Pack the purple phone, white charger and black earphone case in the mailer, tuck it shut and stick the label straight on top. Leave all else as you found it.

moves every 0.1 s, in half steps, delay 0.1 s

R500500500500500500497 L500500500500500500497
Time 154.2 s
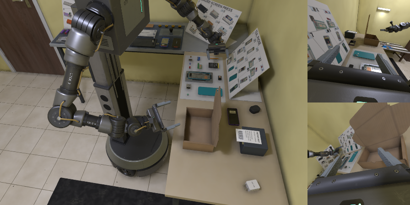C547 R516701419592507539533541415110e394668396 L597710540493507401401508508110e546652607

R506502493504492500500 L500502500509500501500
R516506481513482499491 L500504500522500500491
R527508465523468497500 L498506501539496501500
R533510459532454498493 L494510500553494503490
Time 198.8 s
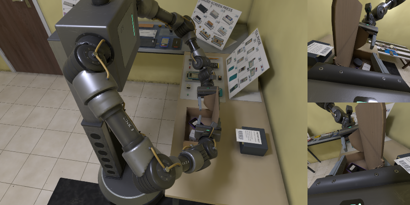C547 R557704412528520594596493473077e491652314 L559704424493520402401506509077e536649532

R464524508499504481500 L464526502494496481500
R468528506502504484497 L463528500494496485500
R469532508503502486500 L463532500496498489500
R469536508503502490500 L465536499494500491500
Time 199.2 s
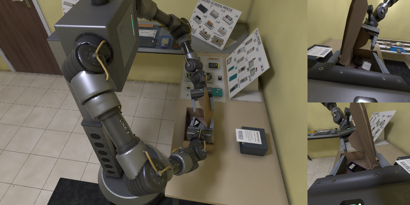C547 R550707413533516593593479470076e486656313 L552707425498516401402521505078e532654535

R470538510503502492500 L469538497493500494500
R471540509506502498500 L470540499496498500500
R473540502503500503500 L473538502499500503500
R475538493498496505500 L477536512504504505500
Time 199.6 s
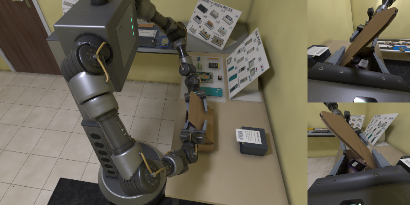C547 R543713414536512593591473468077e481661315 L546713426500512401404527503078e527659535

R479530474495494504500 L484528513506506504500
R483516453 L493516509
R483506431 L497506503503500501500
R481500409
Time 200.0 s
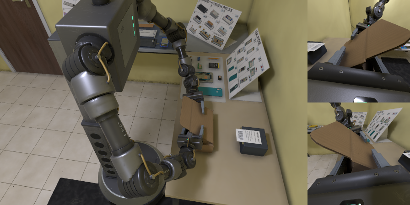C547 R539717408533515593592474472075e479660313 L543717428497514401404526507077e526660536

R480496407505500513495
R479492426512502534500
R479490452519502557487
R481488469524504576500
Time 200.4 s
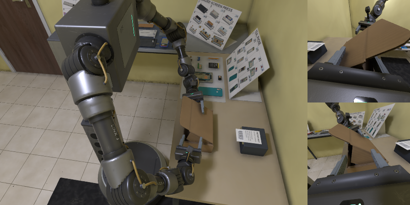C547 R535715392531515594595491470064e473655305 L543717428497515401404525507077e525660536

R481488480527504588491
R481486486528504590500
R481484490528504590492
R482484492528504590500
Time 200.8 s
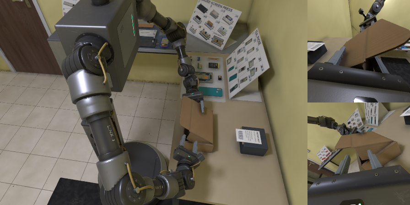C547 R531712388524515596580553471047e470652301 L543717428497515401404525507077e525660536

R481484497527504588500
R483484500527504588500
R484482504528504590495
R486482508528504590500
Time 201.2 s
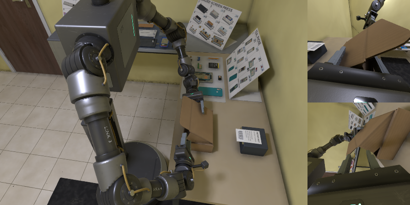C547 R527708388519510598530594484040e467652300 L543717428497515401404525507077e525660536

R487484512528504590500
R487484512527504588500
R489486511525504578496
R491488510521502563500
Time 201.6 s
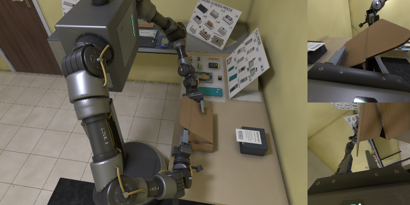C547 R525703390518503598467595503036e463655302 L543717428497515401404525507077e525660536

R494494507513502544500
R498500501
hold
hold
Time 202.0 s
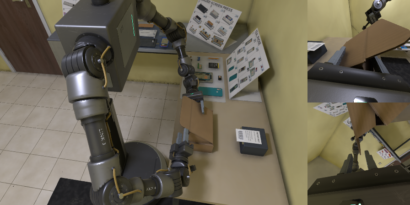C547 R524702392518500598444582510036e460657303 L543717428497515401404525507077e525660536

hold
R500504522502500499500
R502504547503500501500
R505504561
R506504553500500500464
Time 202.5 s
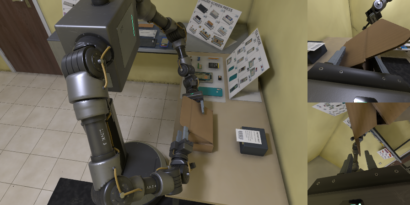C547 R524702396518499598444582511036e461659305 L543717428497515401404525507077e525660536

R504504533
hold
hold
hold
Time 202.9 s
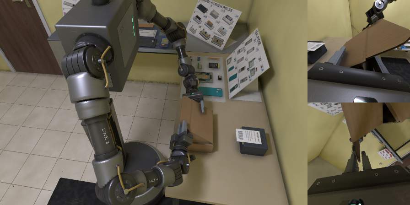C547 R525702404518499598444582511011e462662308 L543717428497515401404525507077e525660536

hold
L501502502
L504502520
L510500546
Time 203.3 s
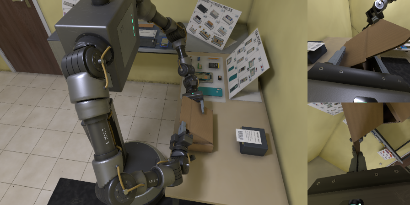C547 R525702404519499598444582511002e462662308 L543717429497515401404525507077e525660536

R501504497 L514500572
L518496588
L523492590505500502500
L531486576513500506460
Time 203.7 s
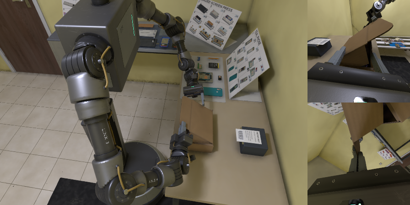C547 R525702404518499598444582511002e462662308 L546717445497515401403525507077e524655545

L543478539530498516460e530424544
L553468503548496524460e555406523
L558460483559496528460
L555462480561498529460
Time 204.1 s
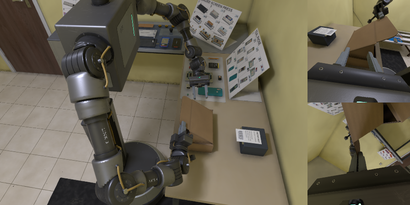C547 R525702404519499598444582511002e462662308 L555711452496539408401511509046e530641552

L550464475559498528461
L540470465553496524500
L518484437534498514500
L493500408515500505500
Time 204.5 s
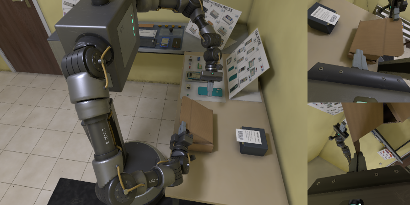C547 R525702404518499598444582511002e462662308 L565704446488569429401489506000e546623542

L479512394
L475516396
L470524415
L467534438
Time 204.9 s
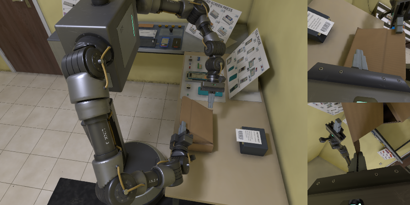C547 R525702404518499598444582511002e462662308 L561706426487571431401488507000e552626524

L465538462
L470536480
L477530490
L484524498
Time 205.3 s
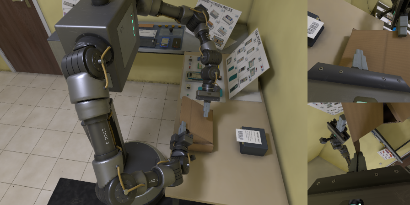C547 R525702404518499598444582511002e462662308 L554713419487571431401488507000e551632517

L491514499
hold
L501502497
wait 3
R499508498497500488500
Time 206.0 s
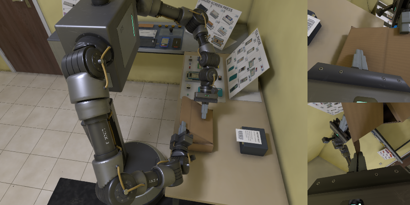C547 R525702404518499598444582511002e462662308 L553715419487571431401488507000e550634516

R499510498495500472500
R499512498491500456500
R501514497488500444500
R501518497488502438500
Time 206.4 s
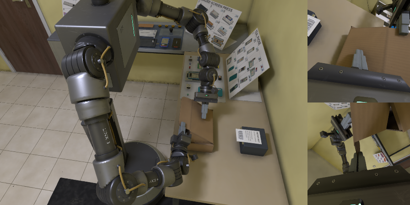C547 R524703404518499598464593507002e463662308 L553715419487571431401488507000e550634516

R503518497487502436500
R506518498487502434500
R507518497488502434500
R509518496488502434500
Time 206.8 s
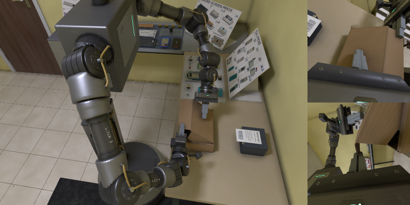C547 R524706404518500598508600499002e465662308 L553714419487571431401488506000e550634517

R512518497489502435500
R516518496488502434500
R516516496488502434500
R518516497488502434500
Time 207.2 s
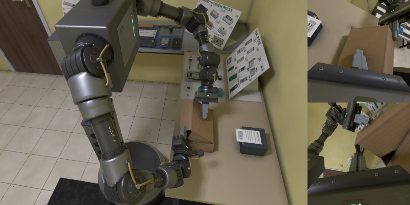C547 R526710403517500598550586491002e469661309 L553714419487571430401489506000e550634517

R518516497489502440500
R512510497493502460500
R504504499499502486500
R496500500504502516500
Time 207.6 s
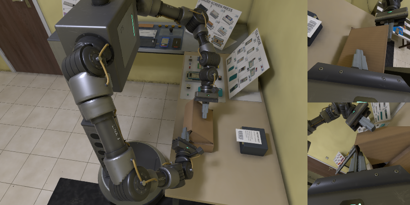C547 R529712403518500598576564486002e473661311 L553714419487571430401488506000e550634517

R487498501509502538500
R484496502511500549500
R484496502510500552500
R487494501509500548500
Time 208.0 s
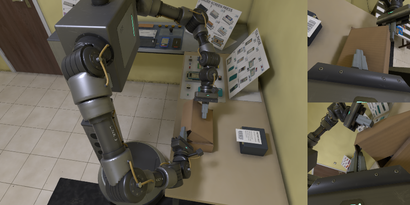C547 R526711404518499598556582490002e470662310 L553714419487571430401488506000e550634517

R489496500509500544500
R491496499509500538500
R493498499506500530534
R496502500502500516500
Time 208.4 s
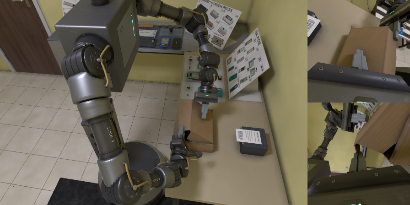C547 R524709404518499598529596495002e467662309 L553714419487571431401488507000e550634517

R497502499502500506500
hold
hold
R501504497
R500504494
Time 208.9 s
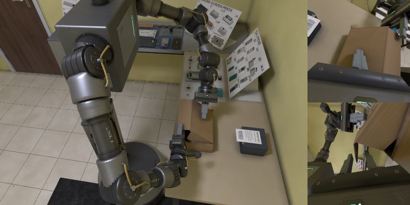C547 R523709404518499598524597496036e466662309 L553715419487571431401488507000e550634517

R496504474
R486502454497498497513
R464494458486488486500e507460465
R442482478474478472529e518440454
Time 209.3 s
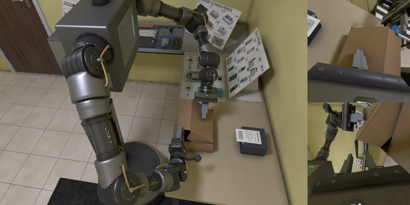C547 R521709398517501598526596494036e465660307 L553715419487571431401488507000e550634517

R425472502465468460500e522432452
R418470520460464454540
R425476532457462453540
R438484540457460453540
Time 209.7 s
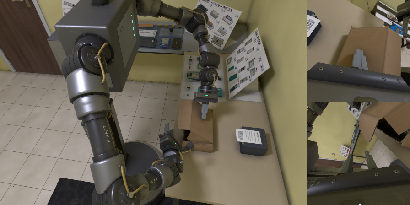C547 R506703400499524597555581480039e467647296 L553715419487571431401488507000e550634517

R463500558457460453539
R487514576457462453529
R506524586461466457500
R515528585469470465500
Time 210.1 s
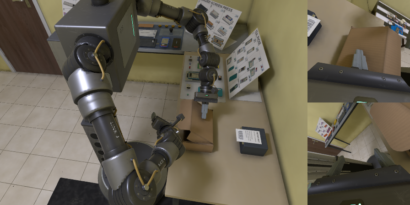C547 R500703414488554583583551479090e478643298 L553715419487571431401488506000e550634517

R517524575480482478500
R513520559
R506514532
R500508511
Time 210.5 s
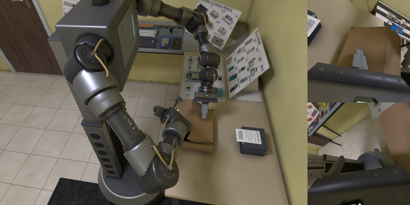C547 R503707429487565575591537483090e493649313 L553715419487571431401488507000e550634516

hold
hold
R501502497
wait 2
R499502498
